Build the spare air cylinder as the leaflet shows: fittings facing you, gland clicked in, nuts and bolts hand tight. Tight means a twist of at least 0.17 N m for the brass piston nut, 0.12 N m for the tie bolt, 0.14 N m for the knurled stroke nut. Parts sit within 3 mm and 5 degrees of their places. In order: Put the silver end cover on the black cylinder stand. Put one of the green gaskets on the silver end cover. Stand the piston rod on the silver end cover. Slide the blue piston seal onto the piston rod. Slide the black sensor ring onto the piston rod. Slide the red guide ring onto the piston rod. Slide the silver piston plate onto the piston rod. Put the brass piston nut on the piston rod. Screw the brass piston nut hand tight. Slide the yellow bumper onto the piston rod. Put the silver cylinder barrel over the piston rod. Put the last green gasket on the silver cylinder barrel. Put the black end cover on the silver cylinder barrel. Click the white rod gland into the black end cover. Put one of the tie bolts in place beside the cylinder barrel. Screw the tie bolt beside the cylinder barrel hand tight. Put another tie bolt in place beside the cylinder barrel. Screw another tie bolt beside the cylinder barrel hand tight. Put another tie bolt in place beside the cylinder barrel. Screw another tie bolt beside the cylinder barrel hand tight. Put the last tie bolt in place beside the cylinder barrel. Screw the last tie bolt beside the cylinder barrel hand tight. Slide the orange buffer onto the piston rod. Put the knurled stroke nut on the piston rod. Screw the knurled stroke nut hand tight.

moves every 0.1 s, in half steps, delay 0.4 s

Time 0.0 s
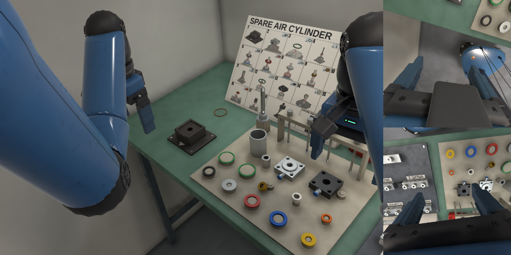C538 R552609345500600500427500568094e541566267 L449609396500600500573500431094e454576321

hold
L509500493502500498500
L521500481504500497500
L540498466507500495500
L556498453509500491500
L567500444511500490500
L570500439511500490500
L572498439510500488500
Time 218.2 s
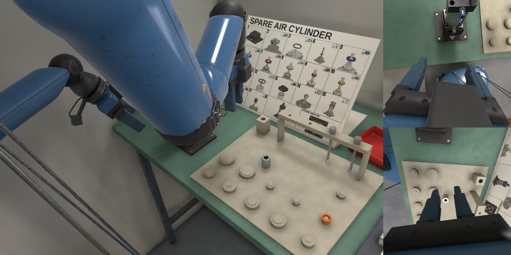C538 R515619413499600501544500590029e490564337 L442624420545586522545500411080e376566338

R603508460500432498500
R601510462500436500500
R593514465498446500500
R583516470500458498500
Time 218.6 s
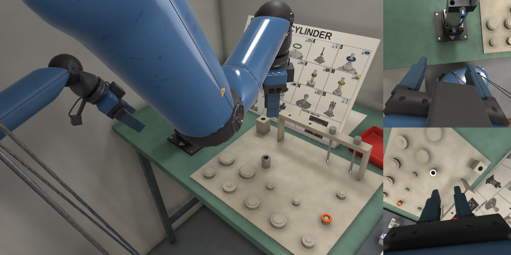C538 R538621405499600501493499600029e499563335 L442624420545586522545500411080e376566338

R562514478500472498500
R539510484500482498500
R517504492
hold
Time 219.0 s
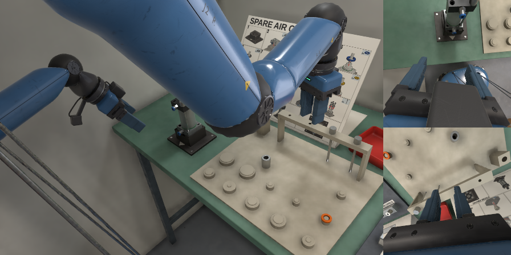C538 R559623396499600500451499587029e509559336 L442624420545586522545500411080e376566338

hold
R498500500500500500500
R500502502
R500512502
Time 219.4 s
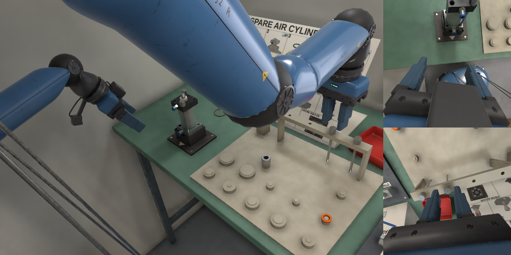C538 R567625393499600500441500581029e512558336 L442624420545587522545500411080e376566338

R498520502
R498524502
R500522502500500498480
hold
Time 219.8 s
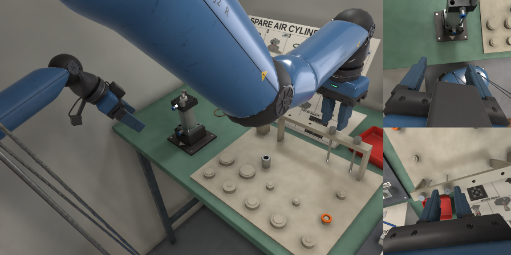C538 R567626394500600500441500581029e512557337 L442624420545586522545500411080e376566338

R500502500500500500500
hold
hold
hold
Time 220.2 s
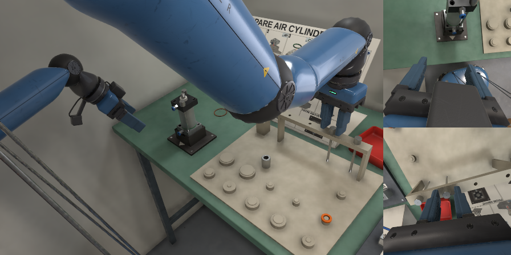C538 R567631394500600500441500581029e512557337 L442624420545587522545500411080e376566338

R500496500
R500480500500500500494
R500460500
R500442498
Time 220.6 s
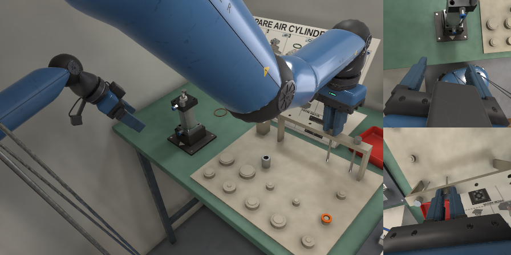C538 R567631394500600500441500581015e512557337 L442624420545587522545500411080e376566338

R498432498
R498430500
R500430500
R502428500
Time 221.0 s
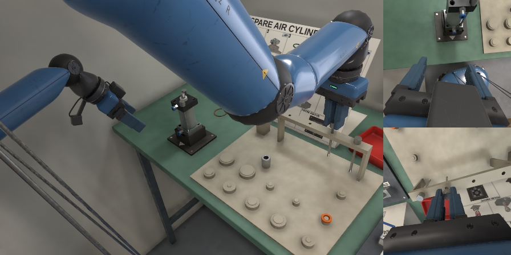C538 R567623394500600500441500581015e511558336 L442624420545587522545500411080e376566338

R498430502500498500500
R481434510500488500500
R463442516500476500500
R452464521498454500500
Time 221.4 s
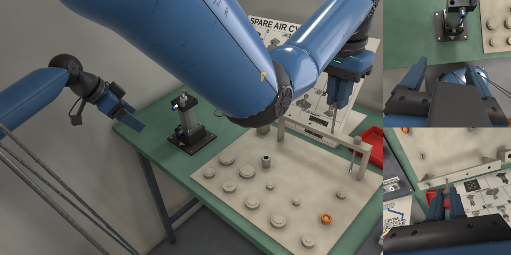C538 R567607394500600500441500581015e512558336 L442624420545587522545500411080e376566338

R448488525498434502500
R446498527500426502500
R448498525500426500500
R448496525500426500500
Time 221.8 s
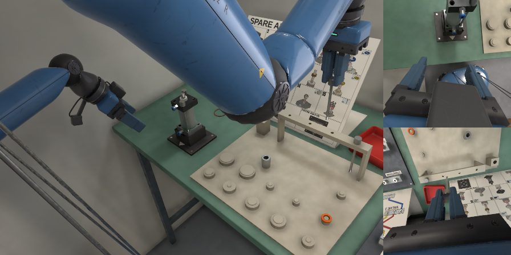C538 R560595397501600500426500567015e509558339 L442624420545587522545500411080e376566338

R448496525500426500500
R446498525500426500500
R446498525500426502500
R448496525500426502500
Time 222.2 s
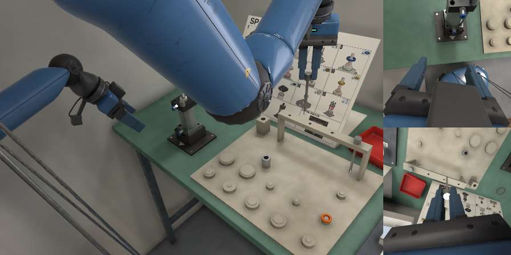C538 R549595403500600500402500517015e504559340 L442624420545587522545500411080e376566338

R448496525500426500500
R448498525500426500500
R448498525500426500500
R448496525502426500500
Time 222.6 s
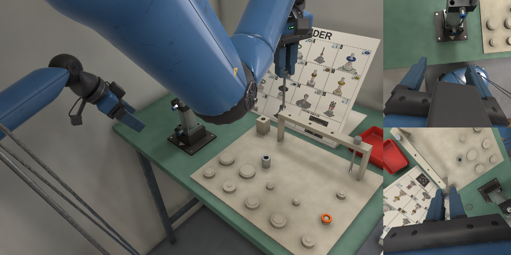C538 R537594409500600500408500462015e500559342 L442624420545587522545500411080e376566338

R448496525502426502500
R448496523500426502500
R446496525500426500500
R446496525500426500500
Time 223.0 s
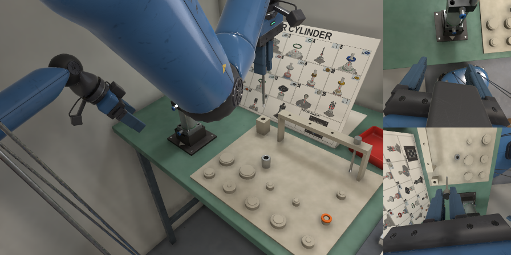C538 R526594415501600500443500418015e495559344 L442624420545587522545500411080e376566338

R448496525500426500500
R448496525500426500500
R448498525502426500500
R448498525502426500500
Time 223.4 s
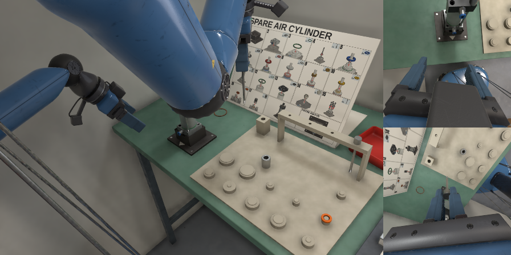C538 R514593420500600500496500400015e491558347 L442624420545587522545500411080e376566338

R446496525500426500500
R444496526500428500500
R444500528500432502500
R442504528500440502500
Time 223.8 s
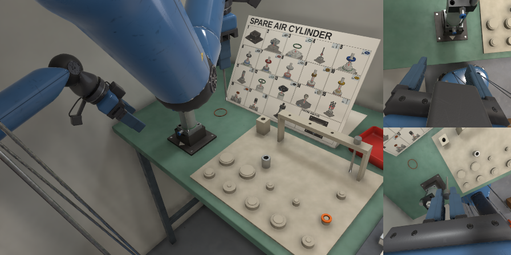C538 R504593425500600500544500410015e488557350 L442624420545587522545500411080e376566338

R444502528500448500500
R454502523500460500500
R463504516502472500500
R481502508502484500500
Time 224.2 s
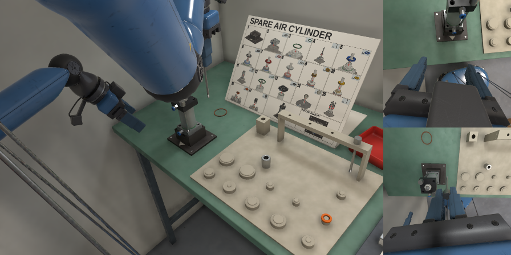C538 R490593432500600500586500450015e482554355 L442624420545587522545500411080e376566338

R494500501
hold
hold
hold
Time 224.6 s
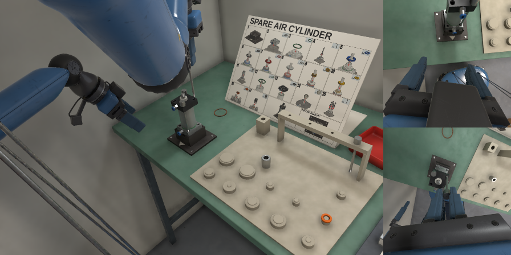C538 R482594436500600500596500471015e479553358 L442624420545586522545500411080e376566338

R500508500
R500516498498500500500
R502518498
R502516500
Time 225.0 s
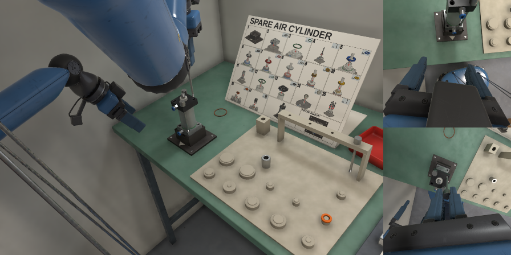C538 R482594436500600501596500471015e479553357 L442624420545587522545500411080e376566338

hold
hold
hold
hold
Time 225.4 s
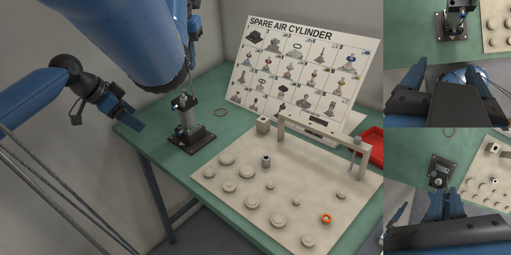C538 R482598436500600500596500471015e479553357 L442624420545586522545500411080e376566338

R500518500
R500538500
R500560500
R500574500
R500570498
